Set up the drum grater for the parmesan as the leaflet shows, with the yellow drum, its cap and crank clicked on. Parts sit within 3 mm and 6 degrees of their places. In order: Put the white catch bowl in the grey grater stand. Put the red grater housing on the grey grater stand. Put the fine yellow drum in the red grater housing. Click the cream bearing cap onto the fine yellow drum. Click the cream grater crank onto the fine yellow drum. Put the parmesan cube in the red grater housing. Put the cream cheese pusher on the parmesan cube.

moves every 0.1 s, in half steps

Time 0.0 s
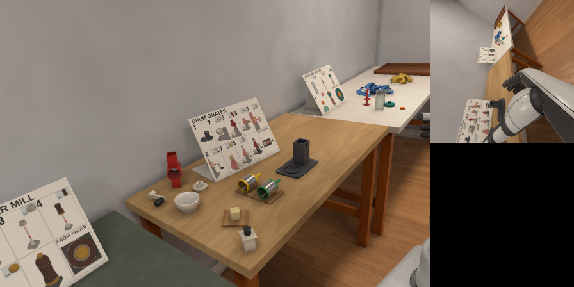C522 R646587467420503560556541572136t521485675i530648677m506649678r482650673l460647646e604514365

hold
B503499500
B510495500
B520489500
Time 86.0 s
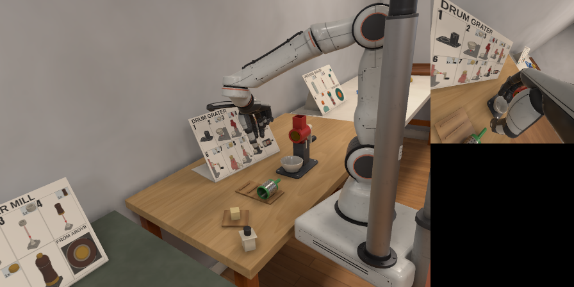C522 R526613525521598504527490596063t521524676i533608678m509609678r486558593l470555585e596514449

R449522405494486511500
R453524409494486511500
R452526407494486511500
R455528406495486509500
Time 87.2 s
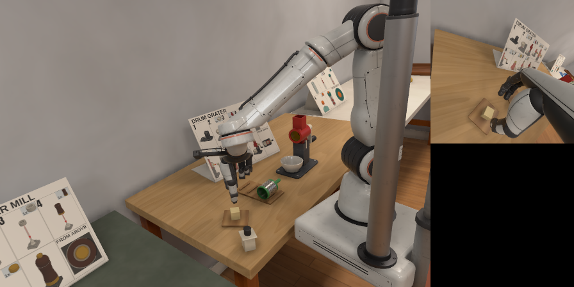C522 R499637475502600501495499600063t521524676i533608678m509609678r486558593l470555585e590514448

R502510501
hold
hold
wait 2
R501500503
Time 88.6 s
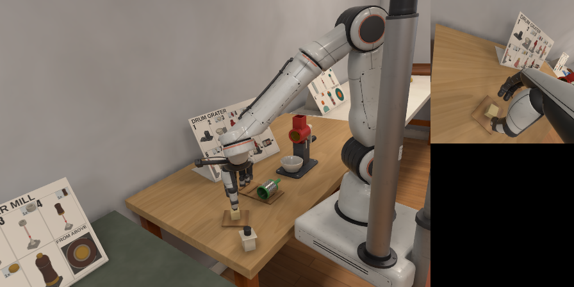C522 R499643475501600500495500600057t521526676i533605678m509605678r486558593l470555585e586515448

R502540501t500503500i500496500m500495500
R502536501t500503500i500496500m500495500
R502532501t500503500i500496500m500495500
R504526502t500504500i500496500m500495500
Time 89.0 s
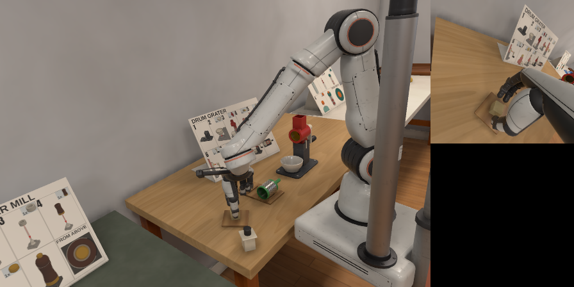C522 R499652475502600500495500600048t522530676i533600678m509598678r486558593l470555585e580516447

R504522502t500504500i500496500m500495500
R502512501t500504500i500496500m500495500
Rt500504500i500496500m500495500
Rt500504500i500496500m500495500
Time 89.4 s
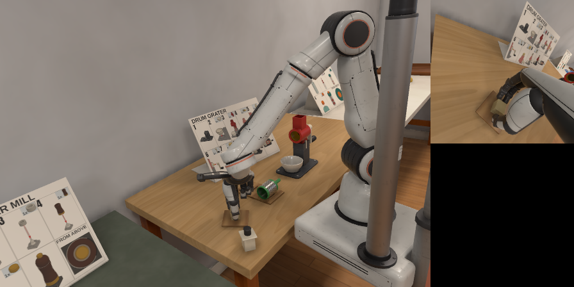C522 R499654475501600500495500600037t522535676i533595678m509592678r486558593l470555585e577516447

Rt499504500i500496500m500495500
Rt499504500i500496500m500495500
Rt500504500i500496500m500495500
Rt500499500i500496500m501500500
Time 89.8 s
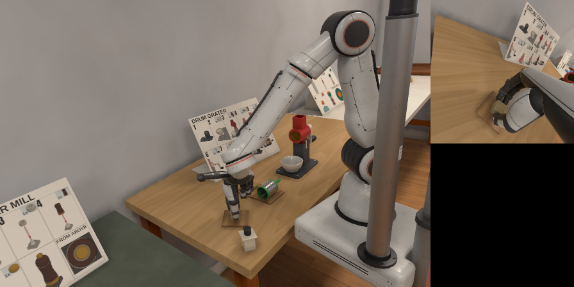C522 R499654475501600500495500600030t521538677i533591678m509588678r486558593l470555585e578516447

Rt500499500i500496500m500501499
Ri500495500
Rt500504500i500499500m500498500
Rt501512498i500497499m500494499r500500498l500500498
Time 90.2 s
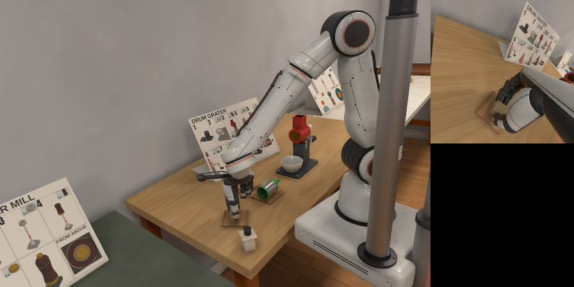C522 R499654475501600500495500600030t521537677i534588678m509588678r486558593l470555585e578516447

Rt502520495i499494497m500491497r500500496l501500496
R502498501t502521494i499491497m499490496
R504478502r499500496l501501496
R504454502t501520495i498489497m499489496r499500496l501501496
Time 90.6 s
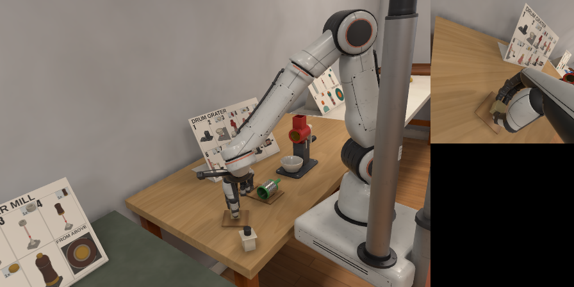C522 R499651475501600500494500600026t522540676i534588678m509587678r486557588l470556580e579516447

R512434511499508502500r500500496
R523422526500516500500r500501496l500501497
R536422542498520499500t502520495i499490497r500501496l500501497
R547428557498522499500
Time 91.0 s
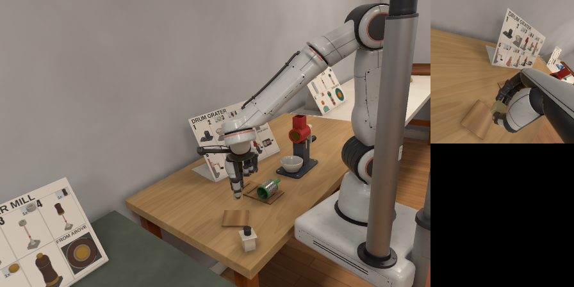C522 R505635482500600499506501600026t521539676i534587678m509587678r486558583l470557576e592514449

R557434567498522499500r500501496l500501497
R560440570500520500500
R562442574501520498500
R562446571501518498500r499502499l500501499
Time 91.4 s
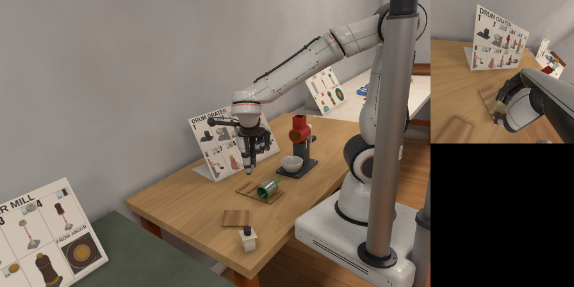C522 R517622496500600497521503598026t521539676i534587678m509587678r486559580l469558573e607515447

R562448571501516498500
R566450576503516499500
R566452576504516497500
R566452576504516497500
